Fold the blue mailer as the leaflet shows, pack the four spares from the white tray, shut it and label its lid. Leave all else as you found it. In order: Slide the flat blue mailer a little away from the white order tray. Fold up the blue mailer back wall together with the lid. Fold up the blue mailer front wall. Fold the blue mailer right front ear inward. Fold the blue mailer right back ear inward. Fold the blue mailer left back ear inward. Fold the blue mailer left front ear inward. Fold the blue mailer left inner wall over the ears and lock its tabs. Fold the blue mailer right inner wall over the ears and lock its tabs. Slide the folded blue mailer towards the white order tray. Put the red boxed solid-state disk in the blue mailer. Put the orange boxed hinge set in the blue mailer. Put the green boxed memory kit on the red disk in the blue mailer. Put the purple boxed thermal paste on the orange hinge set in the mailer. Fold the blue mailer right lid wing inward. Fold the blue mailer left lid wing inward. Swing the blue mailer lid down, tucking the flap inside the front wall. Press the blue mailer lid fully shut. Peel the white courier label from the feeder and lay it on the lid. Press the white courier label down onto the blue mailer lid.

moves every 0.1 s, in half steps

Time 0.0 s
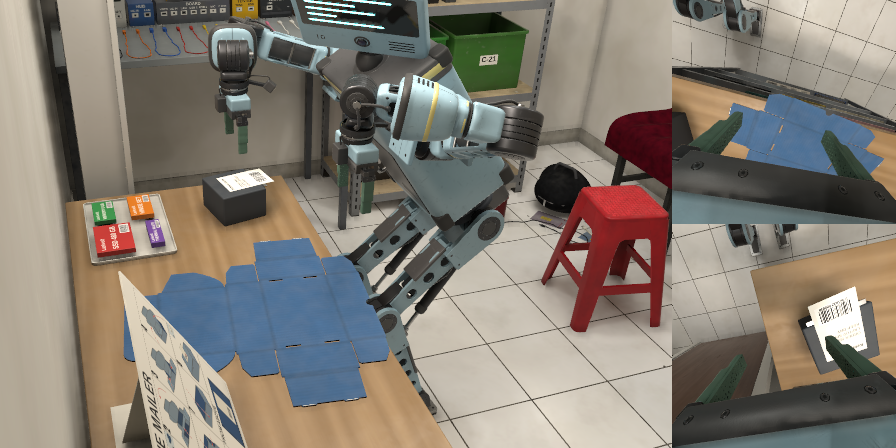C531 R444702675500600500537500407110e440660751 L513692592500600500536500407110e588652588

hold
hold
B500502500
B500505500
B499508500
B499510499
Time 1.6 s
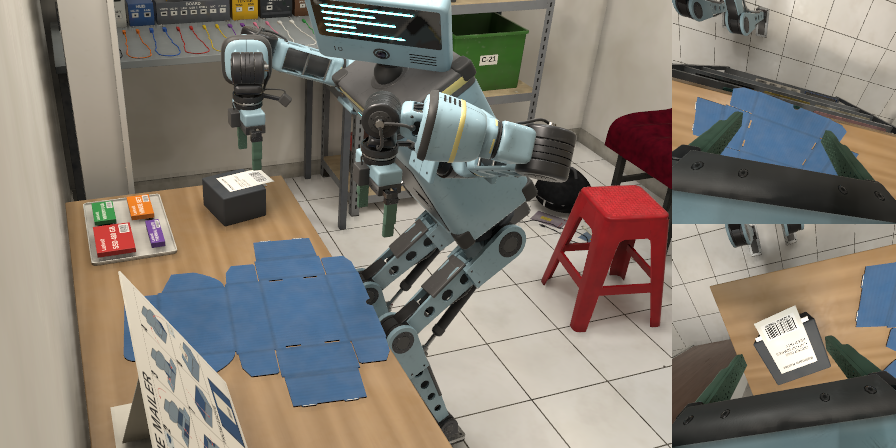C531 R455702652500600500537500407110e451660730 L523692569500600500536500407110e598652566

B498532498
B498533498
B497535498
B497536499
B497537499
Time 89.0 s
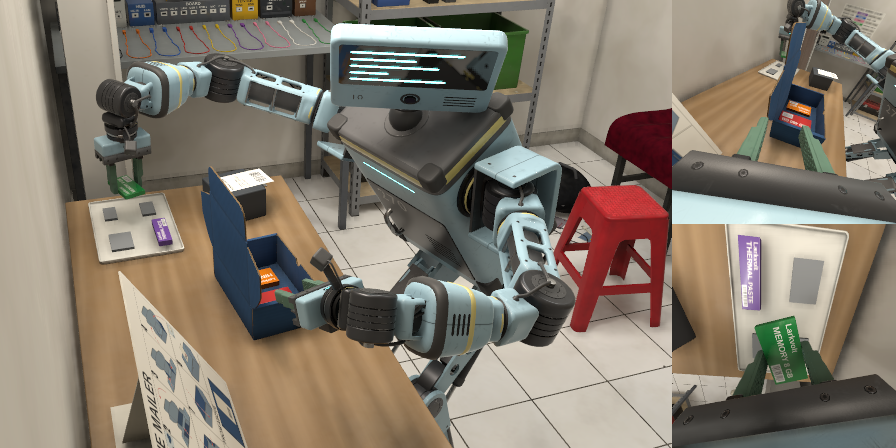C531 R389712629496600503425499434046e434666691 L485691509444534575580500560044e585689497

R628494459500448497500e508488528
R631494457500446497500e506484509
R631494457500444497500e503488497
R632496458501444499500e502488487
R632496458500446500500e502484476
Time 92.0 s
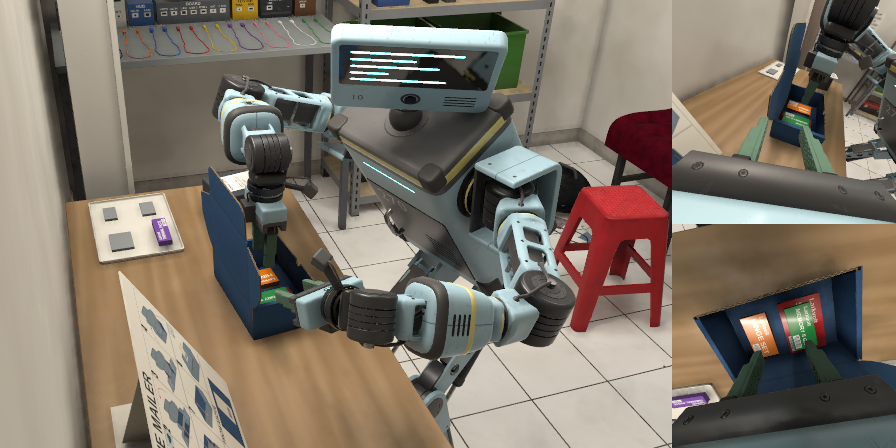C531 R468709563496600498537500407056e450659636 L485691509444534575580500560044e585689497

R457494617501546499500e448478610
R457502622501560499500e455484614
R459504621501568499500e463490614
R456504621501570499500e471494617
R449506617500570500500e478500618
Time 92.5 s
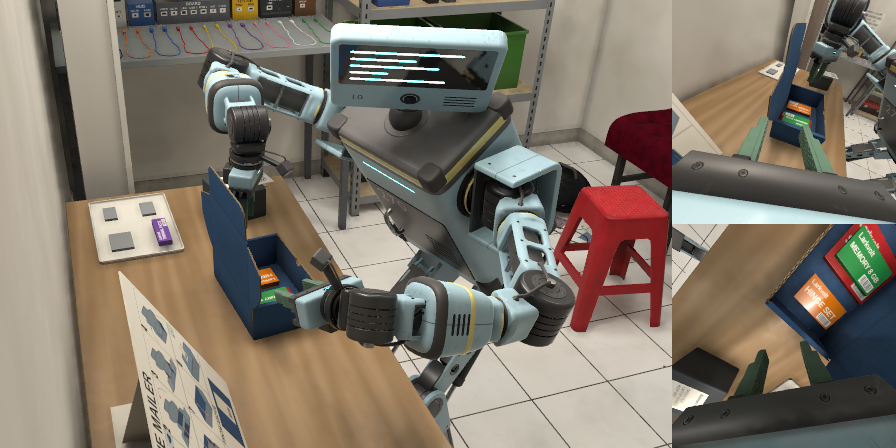C531 R456709596496600500481499402044e438655667 L485691509444534575580500560044e585689497

R438508608501568499500e487506613
R414512578501568499500
R392516547501568499500
R378520524501568499500
R377520514500568500500
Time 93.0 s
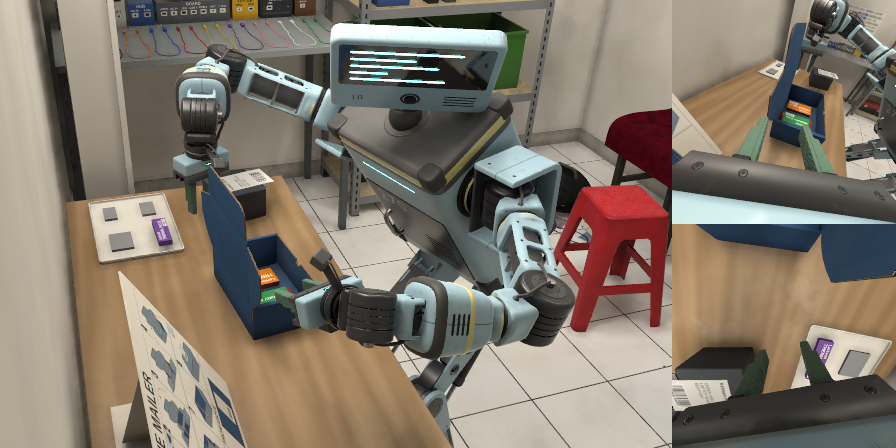C531 R429713611498600503426500433044e435660687 L485691509444534575580500560044e585689497

R381518510501564501500
R391518508501556501500e496508482
R412514504501538501500
R436510503500522503500
R467506501
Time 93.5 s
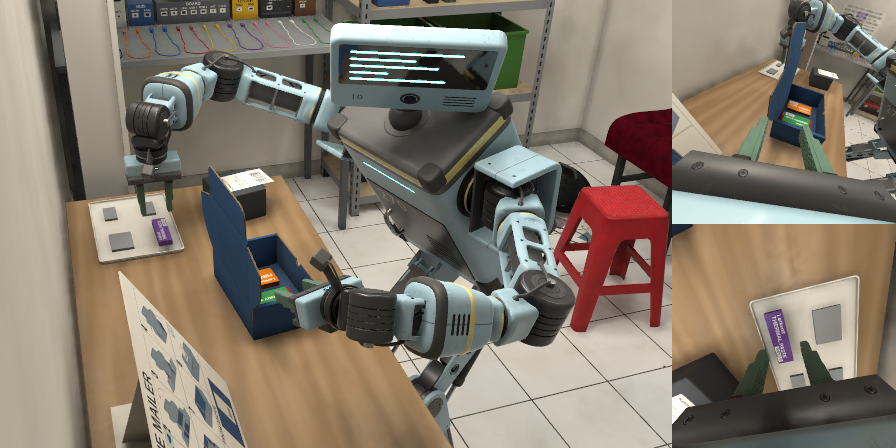C531 R406716613499600504406500466044e434663683 L485691509444534575580500560044e585689497

R489502500
hold
R500500500500500500500
R500502500500500500497
R504516501
R508534506
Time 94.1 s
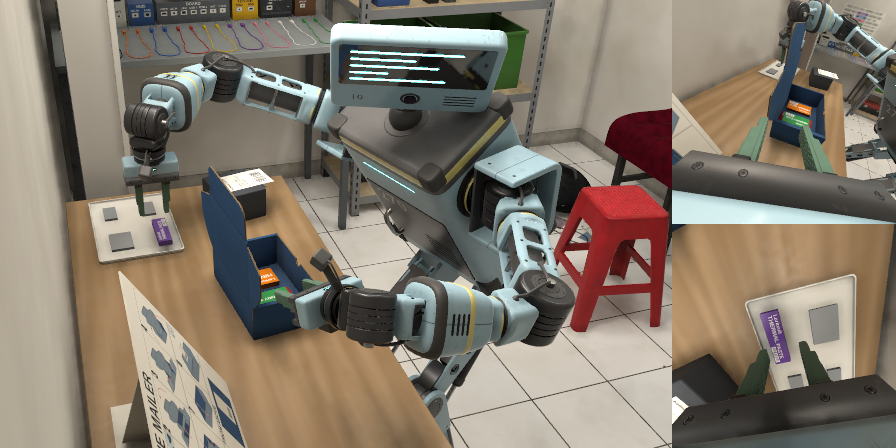C531 R405718613498600504406500466041e434664683 L485691509444534575580500560044e585689497

R511552509
R508562509
R504554504
R501538501
R500518500
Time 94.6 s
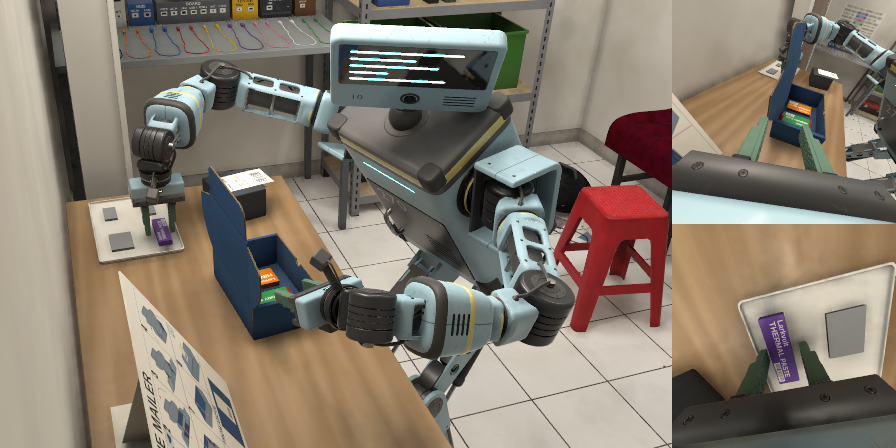C531 R407731614498600504406500465041e432669685 L485691509444534575580500560044e585689497

hold
hold
R500500500500500500479
hold
hold
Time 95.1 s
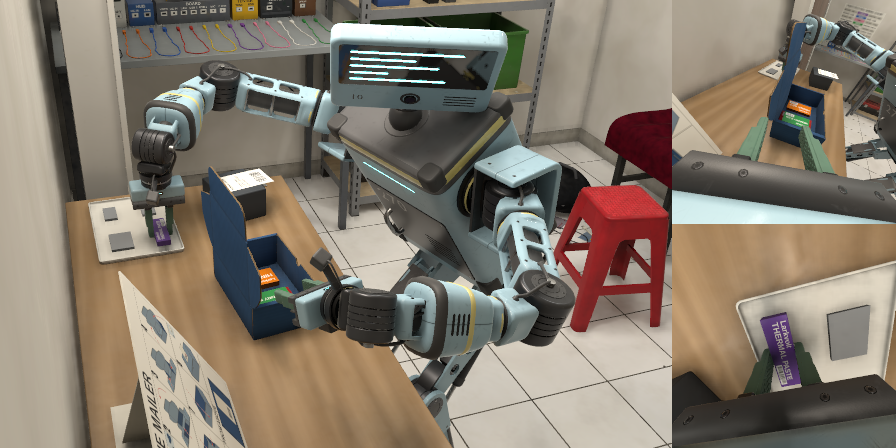C531 R407732614498600504406500465029e432670685 L485691509444534575580500560044e585689497

hold
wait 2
R501466499500492500500
R507430499500480500500e508468503
R533408496500456500500e513458510
R564412494500430500500e511462509
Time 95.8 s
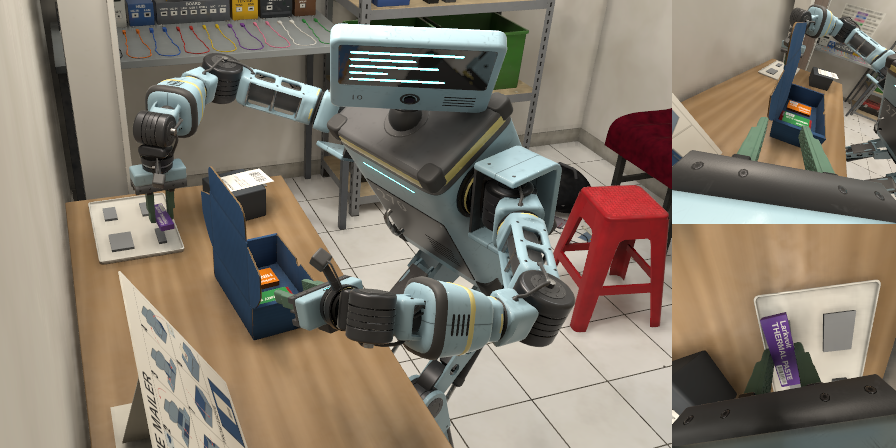C531 R410719614497600503414499450028e434664686 L485691509444534575580500560044e585689497

R598440489500418500500e510472513
R620472486501418499500e507482507
R632488484501418499500e504486496
R630490476500416500500e503486480
R615492449500416500500e504484446
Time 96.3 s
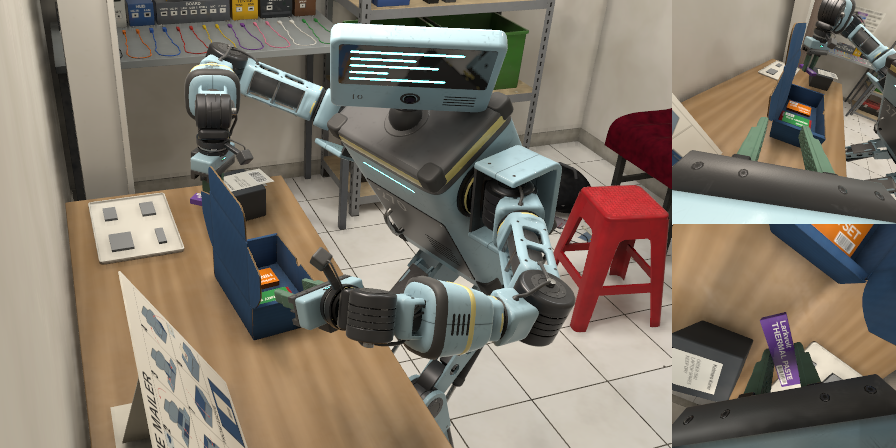C531 R441710610495600500474499403028e436658687 L485691509444534575580500560044e585689497

R595494419501418499500
R569496391501418499500
R548498378500422500500
R537512375499448499500e527506379
R533528384499478499500
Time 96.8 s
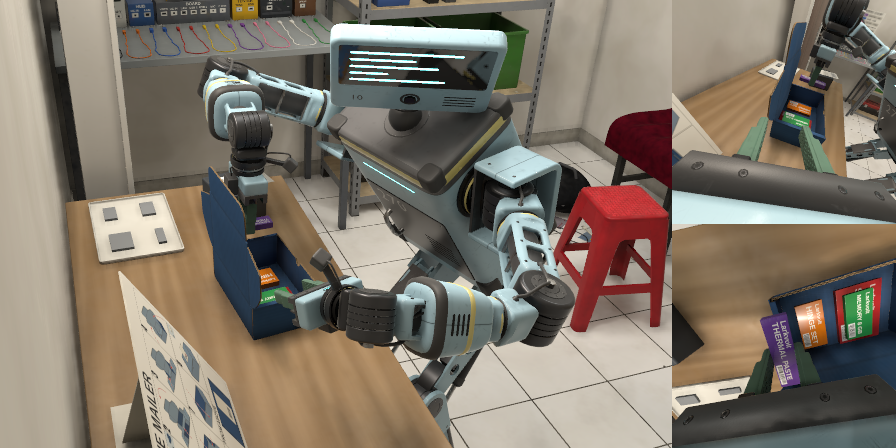C531 R460710582496600499542500409028e440658657 L485691509444534575580500560044e585689497

R521562421
R508594462499500501500
R500592489
R499568499499502501510
R499536501
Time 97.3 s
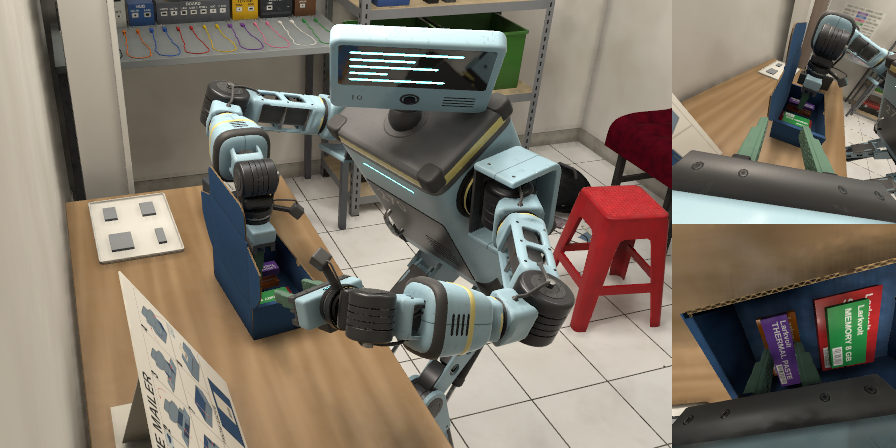C531 R463729571496600498544500410036e441667645 L485691509444534575580500560044e585689497

hold
hold
hold
hold
R500476500
R500448500e506472506
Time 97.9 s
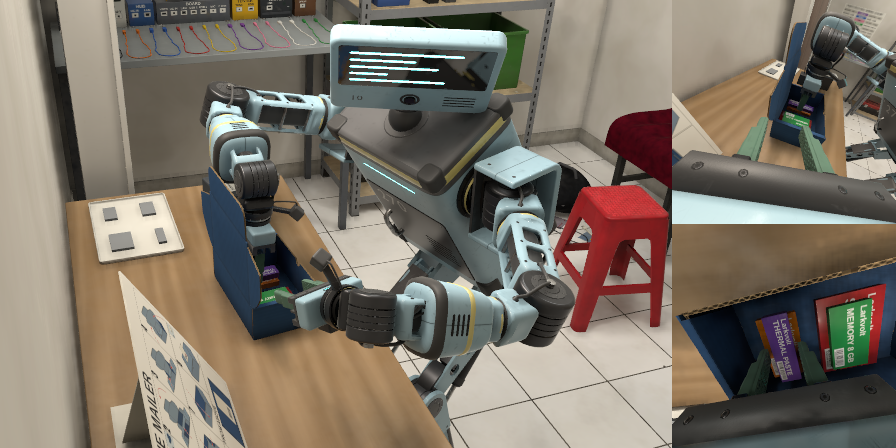C531 R463727571496600498544500410038e441667646 L485691509444534575580500560044e585689497

R500422500e511456506
R500412500e514452506
R500424500
R500448500
R500474500
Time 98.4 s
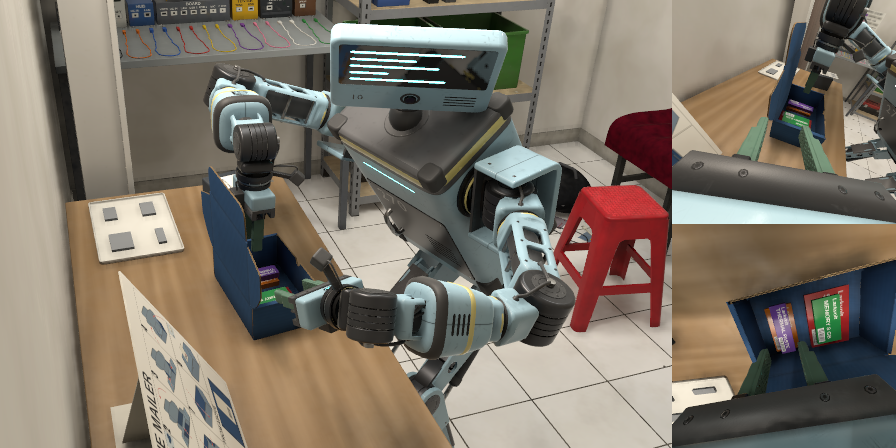C531 R463709571496600498544500410038e444657647 L485691509444534575580500560044e585689497

hold
hold
hold
B499502499
B498507495
B496513489
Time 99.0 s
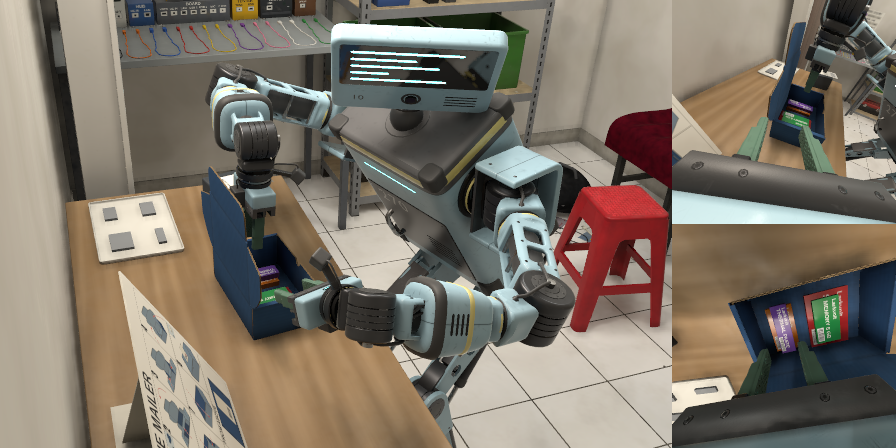C531 R463708571496600498543500410038e445657647 L485691509445534576581500559044e585689497

B495520484
B493526479
B492530476
B491533474
B491534473
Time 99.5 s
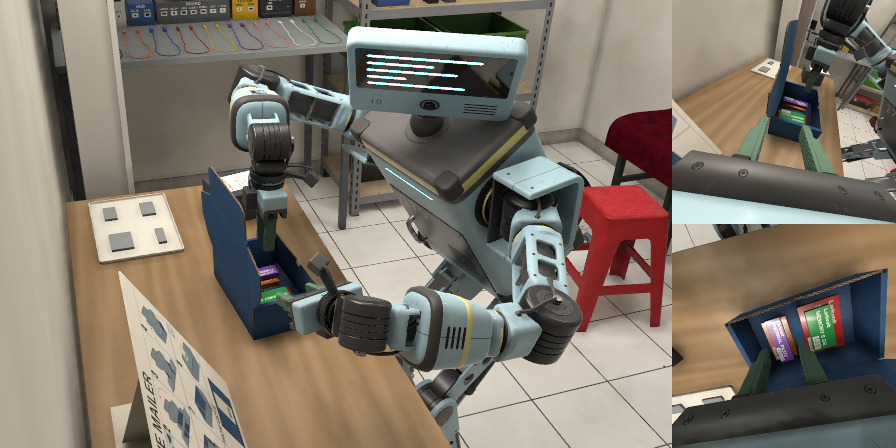C531 R470708570496600498535500406038e457657647 L487691506451534580586500552044e585689486

B491533473
B491531475
B492528478
B494523482
B496516486
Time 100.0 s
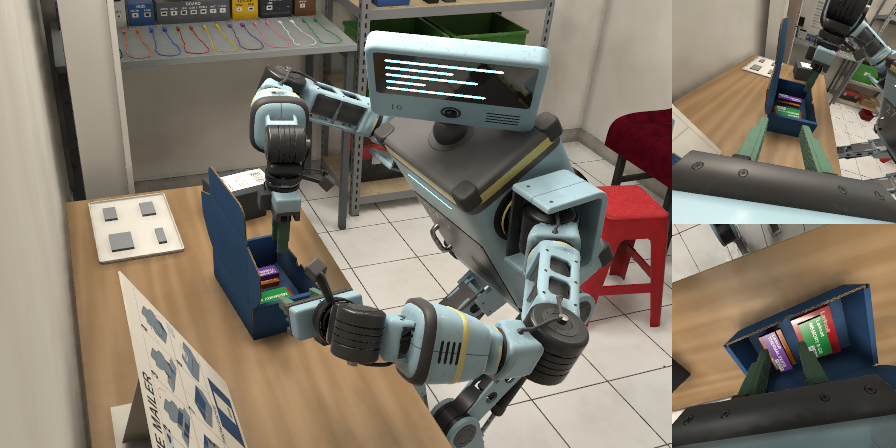C531 R477708568495600499527500404038e471657647 L488691503458534584590500544044e583689475

B497509492
hold
hold
hold
hold
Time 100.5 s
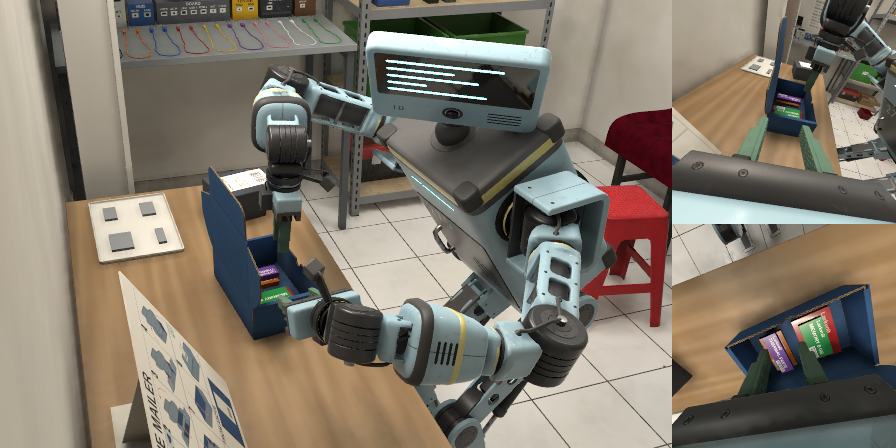C531 R477708569495600499526500403038e473657647 L487691504459534585590500544044e583689474

hold
hold
hold
R491498517
R480494534
R471492550
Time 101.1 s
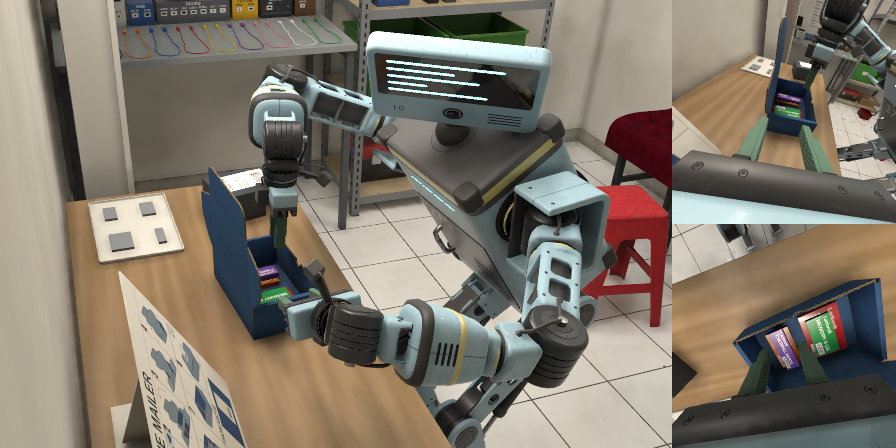C531 R474708574495600499526500403038e472657650 L488691504459534585590500544044e583689474

R465492562
R462490565
R462488565499504496521
R462486562490520476500e492516572
R460486562482536453500e490532579 L497500503
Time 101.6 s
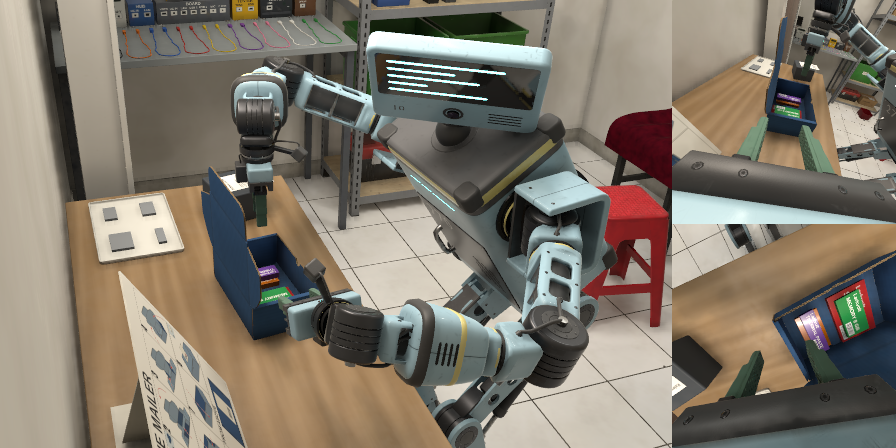C531 R464704591507600494515493401059e469659668 L488691504459534585590500544044e583689474

R457484562477544442500e493542582 L479500515e479510507
R457480559475548440500 L459500529e459514512
R451478550475548440500 L443500544e445504518
R446480539477548439500 L437498558
R439482512475548440500 L442500573
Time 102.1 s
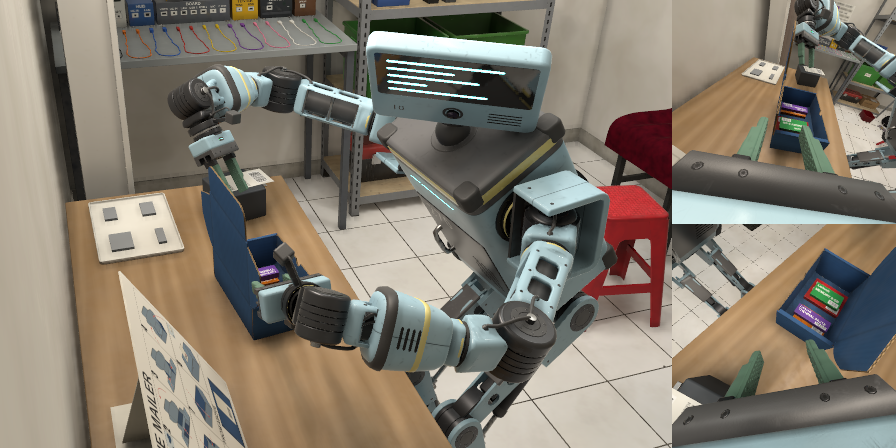C531 R450699604549577459462477411059e468671687 L475691515459534585590500543044e572690477

R435488488475548440500 L454502581
R434490472475548440500 L462500579
R433492465475548440500 L466500572
R433492465475544443500 L472500558e474492514
R435490465478540449500 L480500542499500501460e480492511
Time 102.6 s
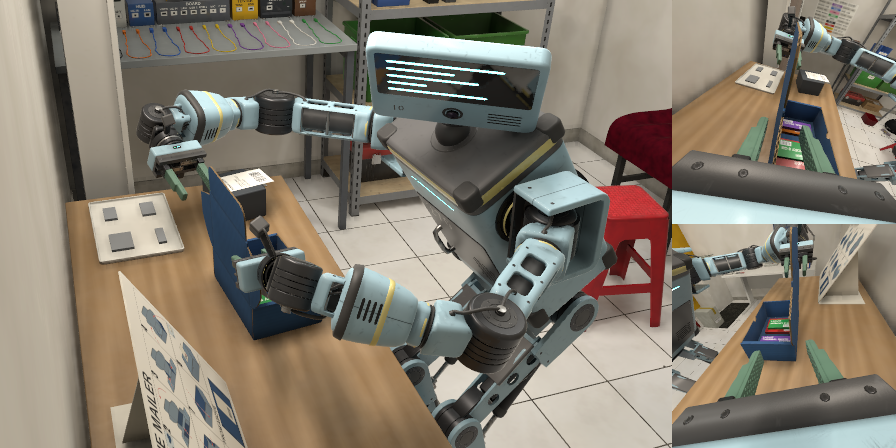C531 R432696596554533423419495441059e466684682 L465691534459534585590500543044e562690482

R441490460488526470500 L491498523500500500460
R451492453496510490500 L498500507500500500462
R475490440
R501492432
R525494457
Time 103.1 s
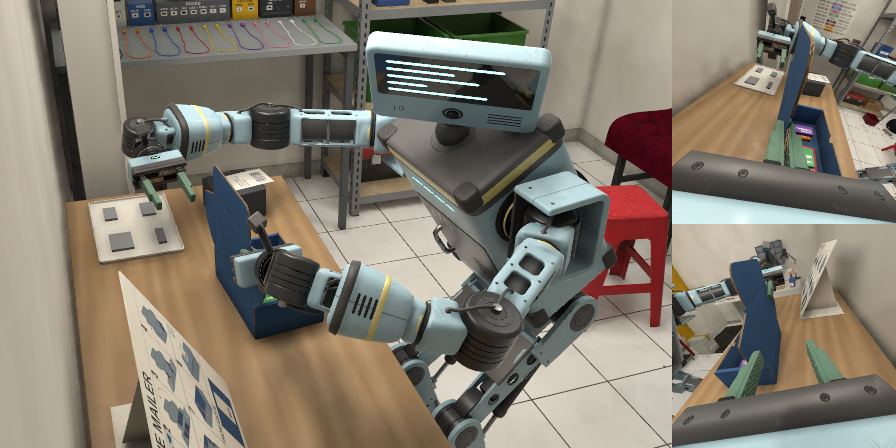C531 R425694581551525418415500447059e465686664 L464691535459534585590500543003e561690483

R541498494e501498561
R549500513
R554502506
R555502494
R551500481
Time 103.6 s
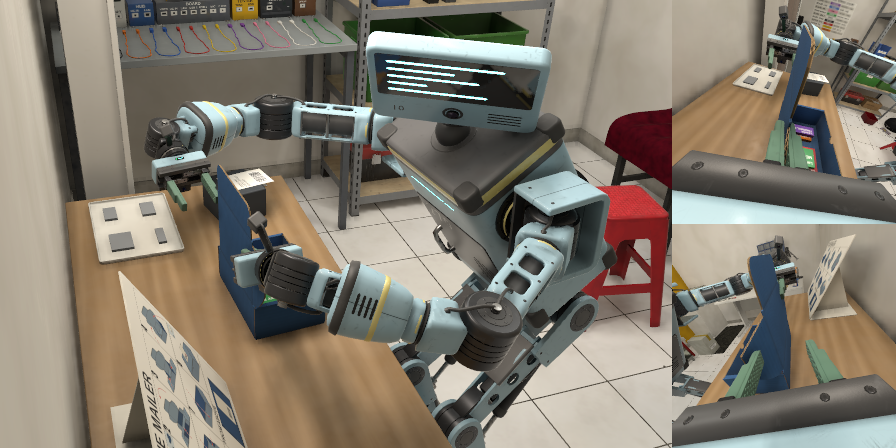C531 R437694582550526418415500448059e466686680 L465691536460534585591500542003e561690483

R544500468
R536500454
R529500447
R522500448
R516500454500500500470
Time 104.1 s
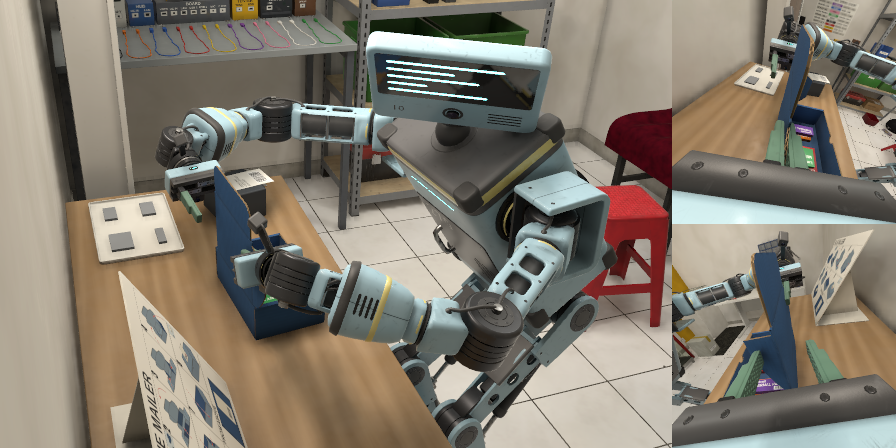C531 R446694570551526418415500447058e465687678 L464691535459534585590500543003e561690483

R516500462
R513500473500500500460
R507500487500502500464
hold
hold
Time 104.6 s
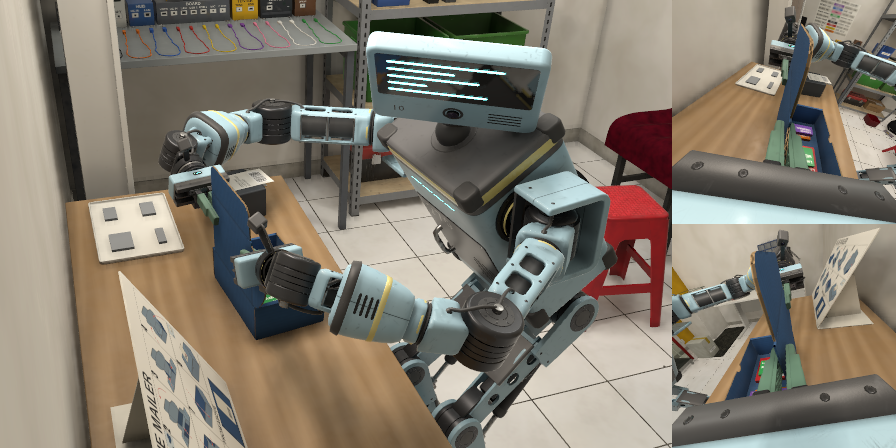C531 R449694566551525418415500447007e465687674 L464691535458534584590500544003e561690482

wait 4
L501500504500502500535
hold
L500500503
hold
hold
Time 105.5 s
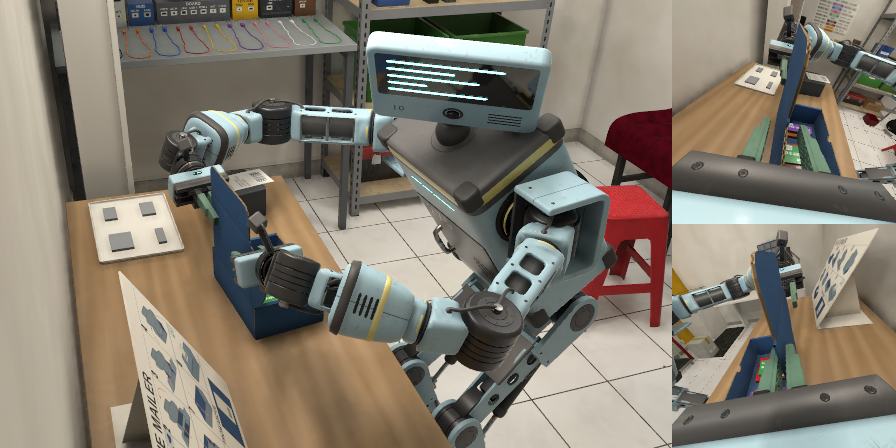C531 R449694566551525418415501448007e465687674 L464691535459535584590500544038e561690483

hold
L503500494501502501522
L512500475
L523502449503502500500
L532500430504504501500
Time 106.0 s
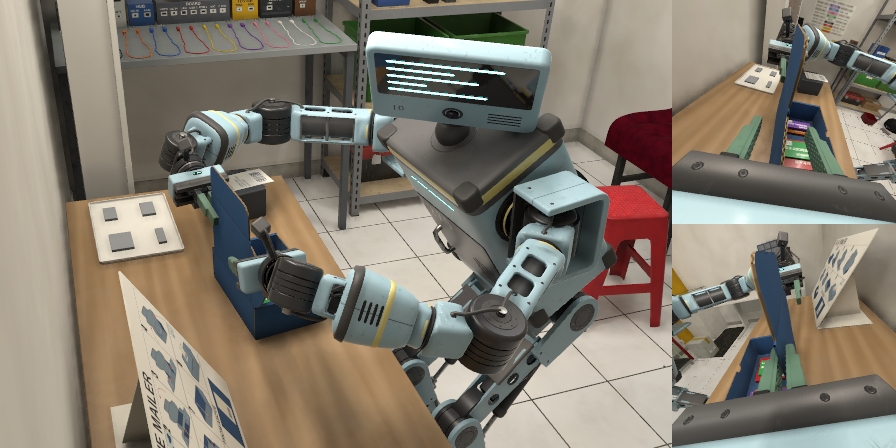C531 R449694566551525418415501448007e465687674 L467691530460533585591500542060e563691481

L537500420504506501500
L532500416504506501500
L515504424506506500500
L482508445506506500500
L454510464503506500500
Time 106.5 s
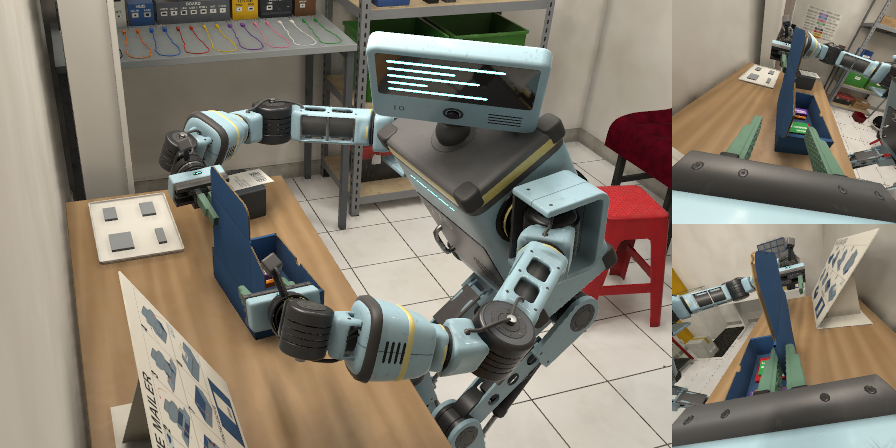C531 R449694566551526418415500448007e465687674 L472691510464529589593500538060e563692481

L442508492501506501500
L439508526504506501500e420498564
L461508543
L504508541
L535500533
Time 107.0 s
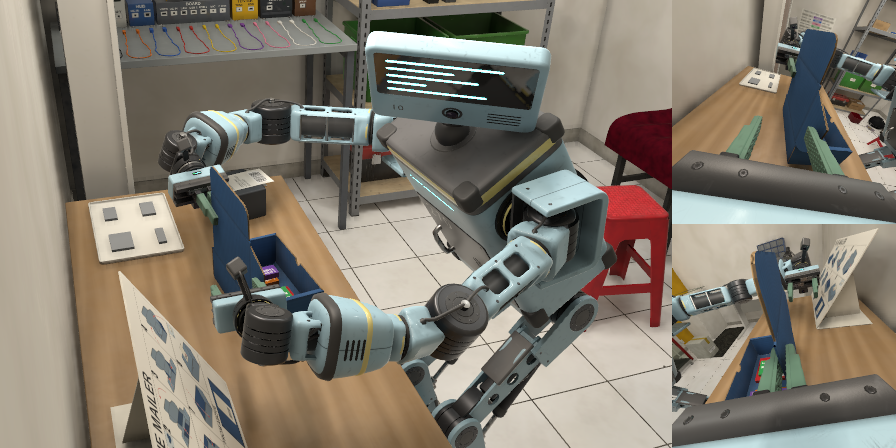C531 R449694566551526418415500448007e465687674 L462693514467526591594500534060e551694490

L539500537
L530498546
R499500499500500500500 L516500551501502501500
L503500555
L488500559500500500500
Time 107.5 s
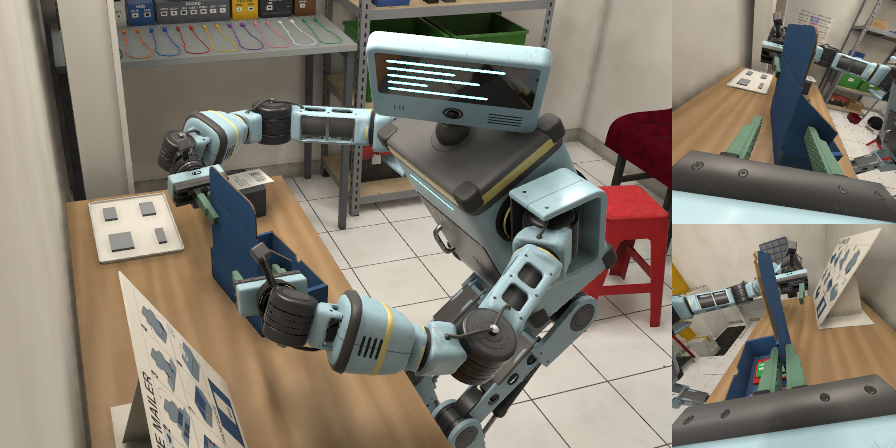C531 R449694566552526418416500446007e465687674 L469693526468526591594500533060e560699484

L477500556
L472500552
L474500545500500500470e479494515
L480500539
L487500530
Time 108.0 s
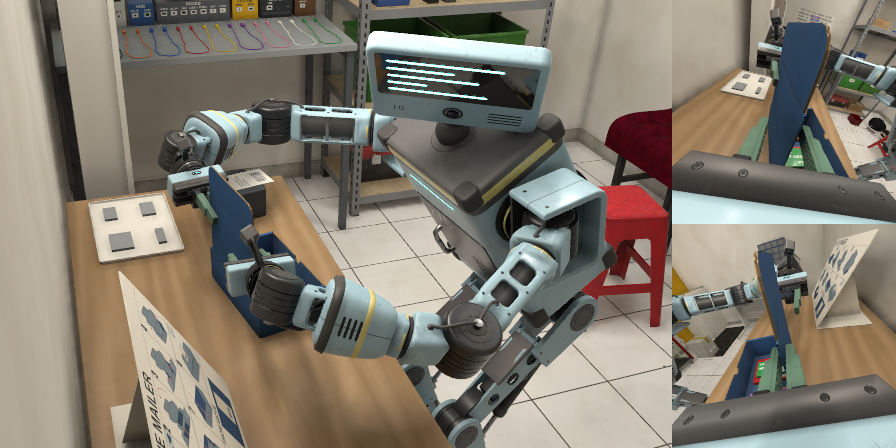C531 R448694566551526418415500447007e465687674 L463693538468526591594500533036e555699488

hold
hold
L499500499
L499500499500498500470
hold
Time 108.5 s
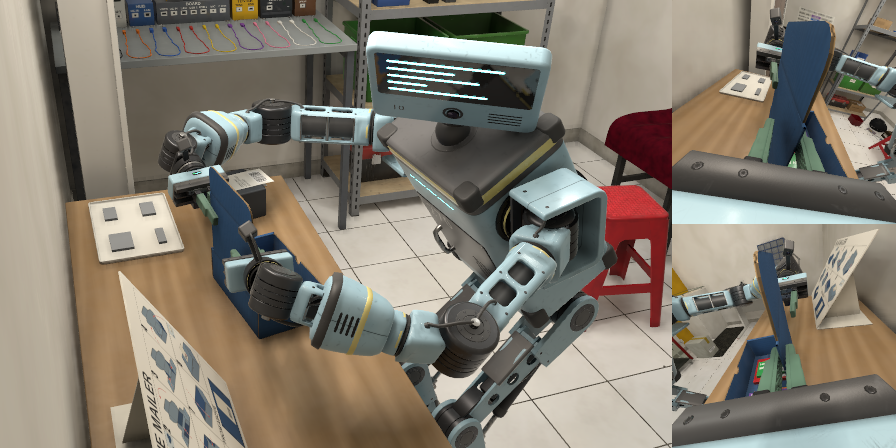C531 R448694566551525418415500448007e465687674 L462693540468526591594500534021e554699488

hold
hold
hold
hold
R501502504500500500531
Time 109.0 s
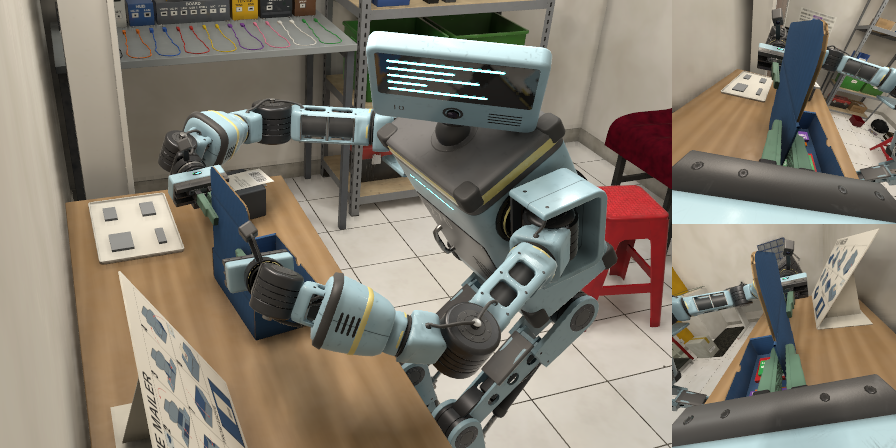C531 R449694566551525418415500447007e465687674 L462693540467526591594500534009e555699488

R503502509
R501500518
R497498528e504492527
R485498542
R474492551501500501500
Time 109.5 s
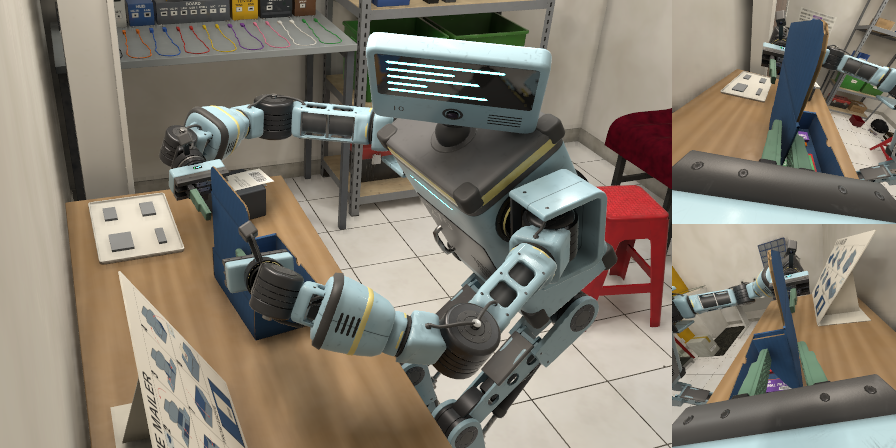C531 R447693574551526418415500448038e465686680 L462693540467526591594500534008e554699488

R457468553503500503500
R446442544506500506506
R442424520515502513500
R445418495525506520500
R465422464532508525500
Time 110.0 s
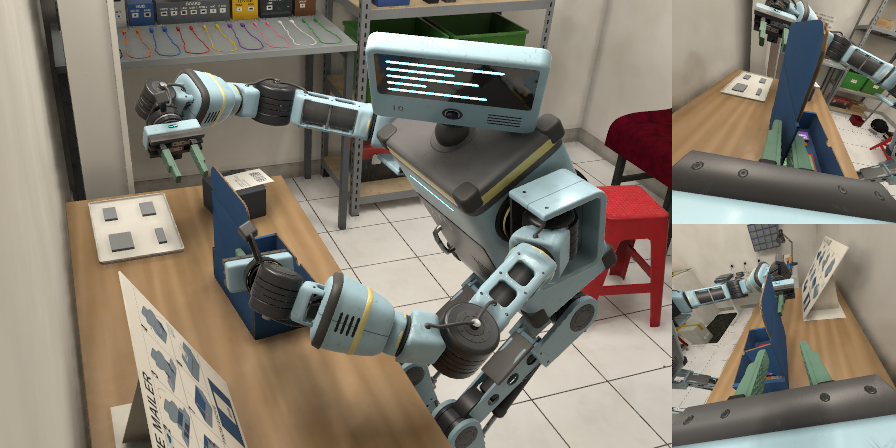C531 R432676580544542421413497450044e466674673 L462693540467526591594500534008e554699488

R488436436535508527500
R517456414535506530500
R542476400534508529500e534428411
R552490399532508527500
R552494405529506524500
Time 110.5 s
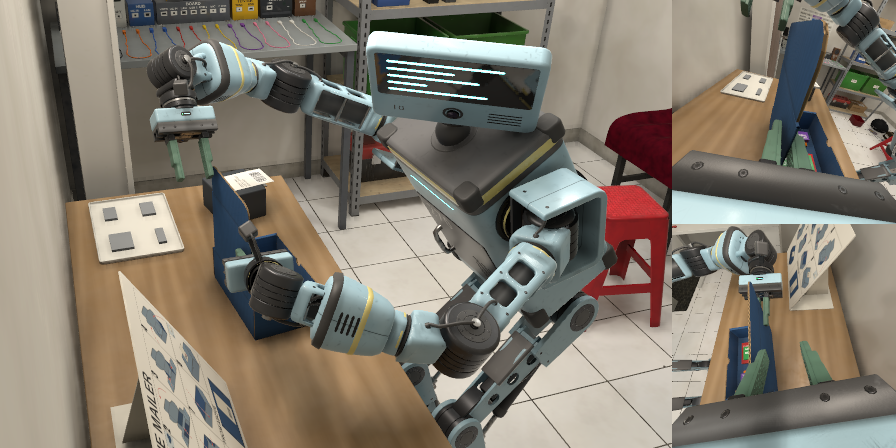C531 R441668556525574437412490453044e474654647 L462693540467526591594500534008e554699488

R542496423518504516500
R532494441507502507514
R526498475501508499500
R530500507503514494500
R532504525503512492500
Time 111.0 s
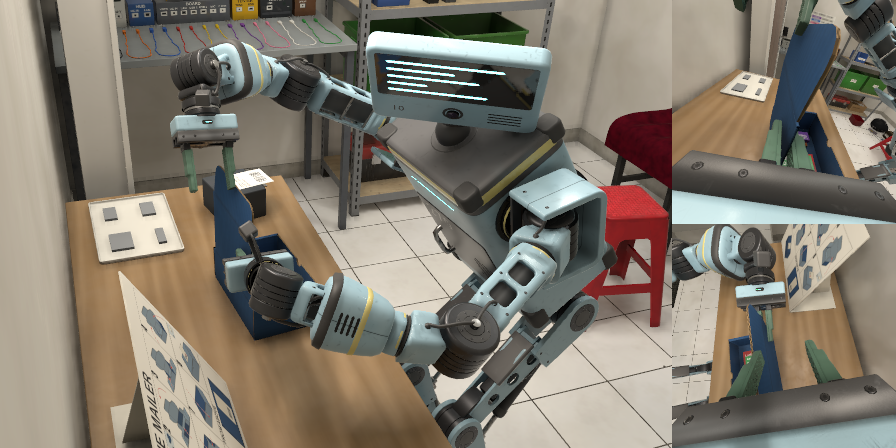C531 R449667548518579441409491459057e479649640 L462693540467526591594500534008e554699488

R539510523504506487500
R541520519506500483500
R541530516509498480500e493504521
R535540516509498480500
R530546513509498483500
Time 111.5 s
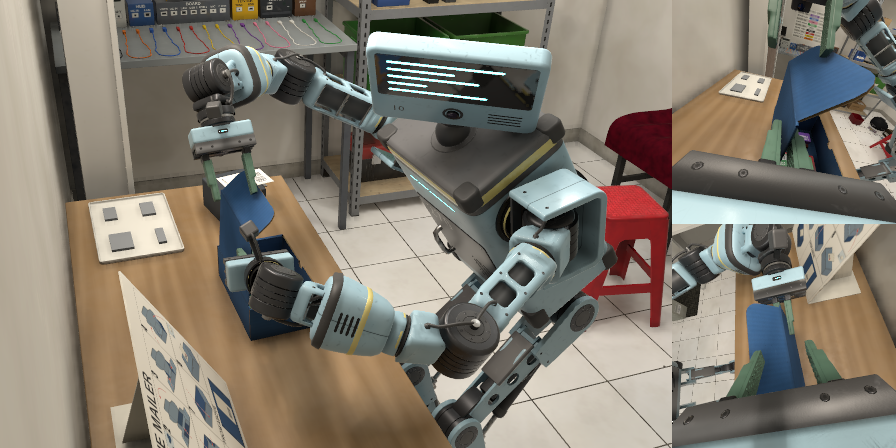C531 R459674552529578445408506461057e476650649 L463693541468526591594501533009e554699488

R521550510509498483500
R513552507509498483500
R504548504507498482500
R499544501509498480500
R497538500510498479500
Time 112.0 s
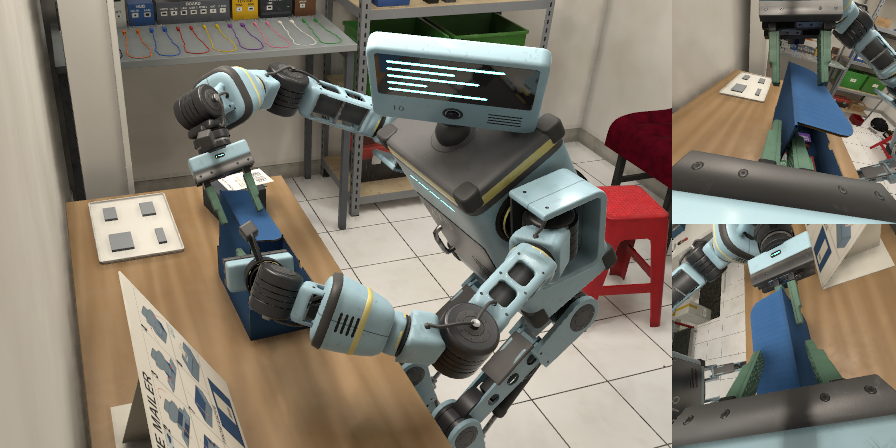C531 R461685553542576451411525462058e473657648 L462693540468526591594501533009e554699488

R497534500510498482500
R496524499506500489500
hold
hold
R500504500
hold
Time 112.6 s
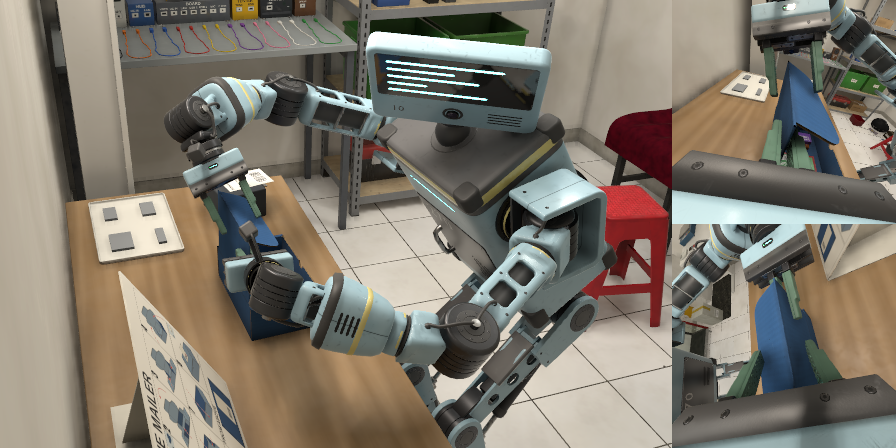C531 R460688553548574453413533463058e473660644 L462693540467526591594500534008e554699488

R506506500496500510500 L507500504497500508500
R516510502491502523500 L515502507491500520500
R525514506488502534500 L527506510487502532500
R531520512484502541500e502462579 L532510513484502541500
R534526515481502546500e506462581 L537514515481502546500
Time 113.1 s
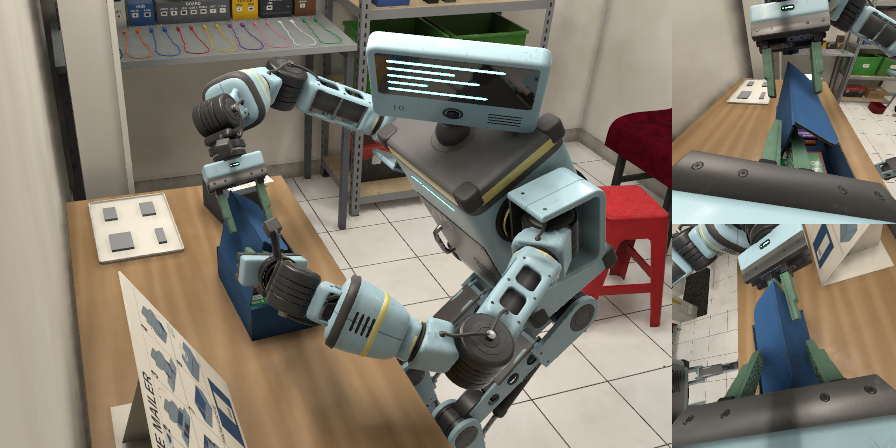C531 R466690555531579446408510462060e472655658 L467694542460526588591525534008e561703484

R535534516479502553500 L539520518479502551500
R531540515478500555500e512474564 L539526518478504552500
R528542512478500552500e515474544 L535528516479504551500
R523538509481500549500 L531530517481504546500
R518532505484500541500 L525526515484504538500
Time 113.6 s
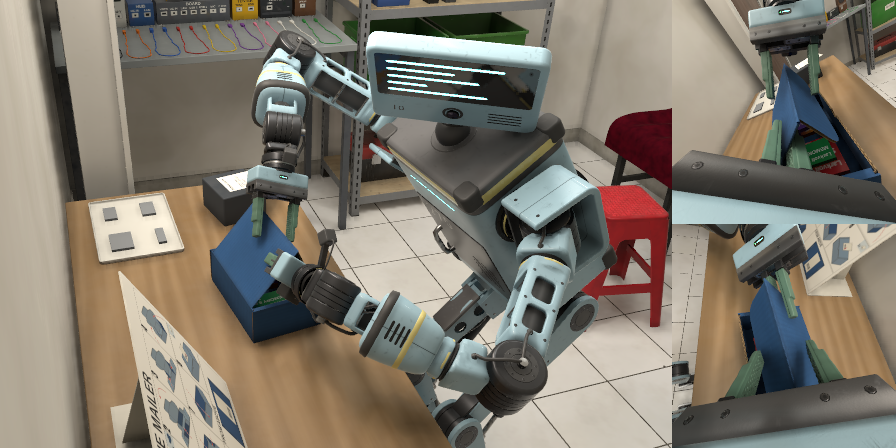C531 R475700559494572431415460466059e476645673 L475700545448522582567570524008e574712480

R514526503487498532500e516474499 L521524513487504530500e525522498
R508524503490498530500e496508501 L517524512490504527500e521520499
R507524504490500530500e476540504 L515526513488504528500
R508524503487502532500e465562504 L514530512485504531500
R511516503491502514500e477544503 L513526510488504525500
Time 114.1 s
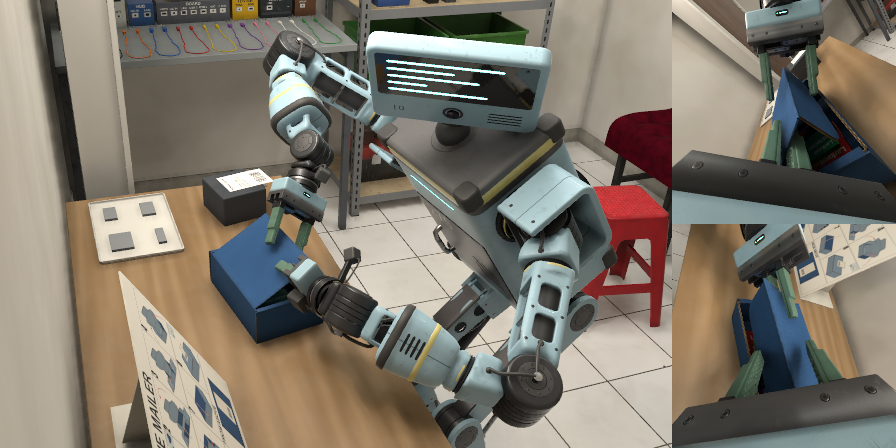C531 R479707560476560424431434470059e474649673 L479706547442516580544589514008e581718480

R517510506505500482500 L510520507493504515500
R523506509515500461500e510482502 L507514504496504507500
R523504509516500459500e501498501 L506510503497504506512
R515502504509500475500 L504506499
R504502501503500492500 L507498490
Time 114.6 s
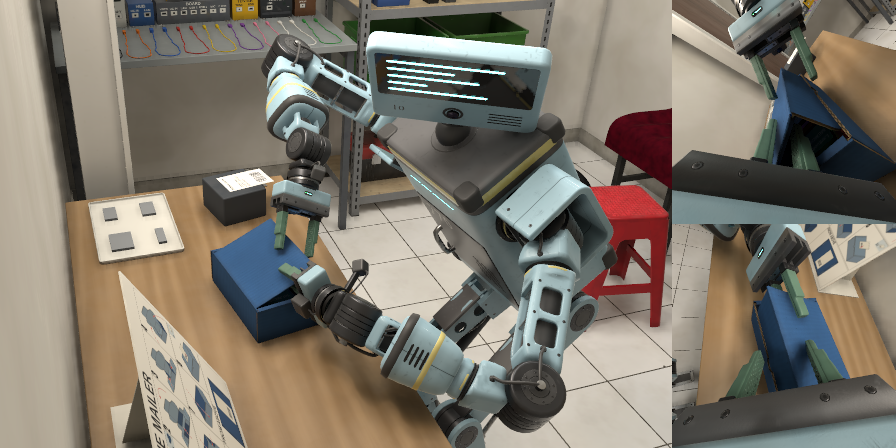C531 R484708562491570429417455466059e474649674 L481709547442513581535593510021e583722481

L520492472
L533490454
L540488441
R501504501503500494500 L542488440
R504512501510500476500e486530497 L532488452
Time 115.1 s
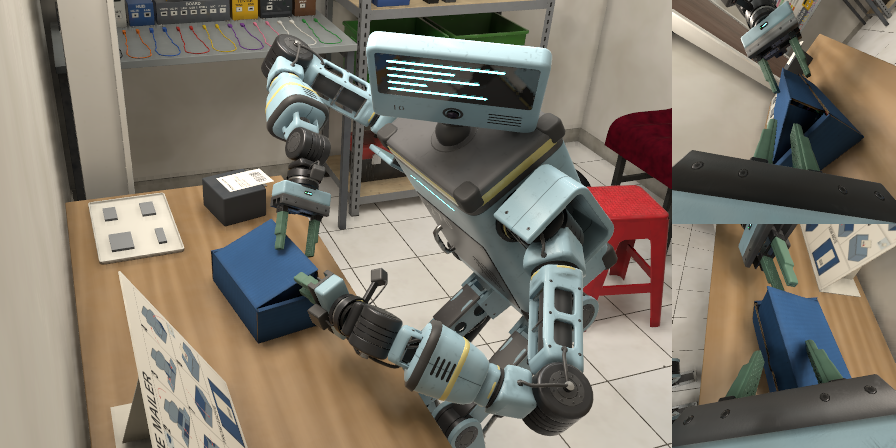C531 R484708562492571430417457466058e474650674 L490706535442513581535593509020e594720478

R508518503518500458500e477548494 L519488468500498494500
R507524504519500456500e477550491 L509488475500492477500
R504524501515500463500e483540488 L509486475498488460480
R504522501510500473500e487532490 L507486473498484452500
R503518500506500483500 L503486472499482448500
